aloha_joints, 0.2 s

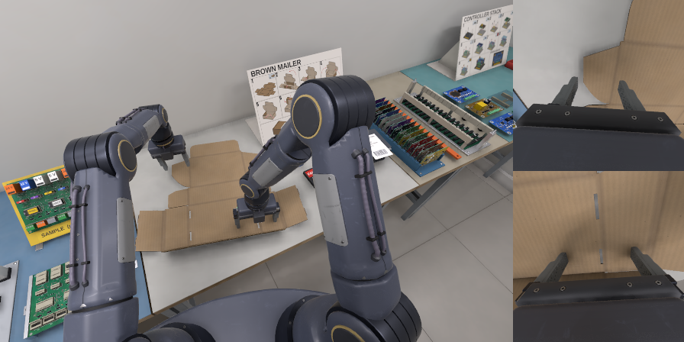R joints -25 53 -10 111 -26 25 41, 403 -77 815, 0 0 -100, 1 -100 0, 110. L joints -6 71 -14 46 -4 65 3, 659 175 850, 0 -6 -100, 1 -100 6, 70. Torso joints 537. Base. Head -10 52. Camera 45 -13 1544, 61 -11 -79, -17 -98 0
[-0.102, 1.231, -0.245, 0.796, -0.065, 1.131, 0.060, 0.64, -0.431, 0.917, -0.182, 1.941, -0.453, 0.441, 0.724, 1.00, 0.537, 0.000, 0.000, 0.000, -0.175, 0.906]

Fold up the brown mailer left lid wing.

[-0.100, 1.235, -0.245, 0.792, -0.065, 1.133, 0.062, 0.64, -0.425, 0.954, -0.189, 1.932, -0.457, 0.411, 0.728, 1.00, 0.536, 0.000, 0.000, 0.000, -0.177, 0.907]
